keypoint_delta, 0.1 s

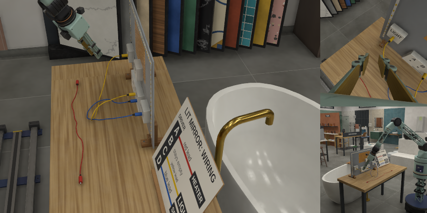R -292 979 1695, 35 86 37, 74 -1 -67, 36. Camera 1951, 0 61 80, 100 -1 0

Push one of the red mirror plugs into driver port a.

R495508484470501507481505521
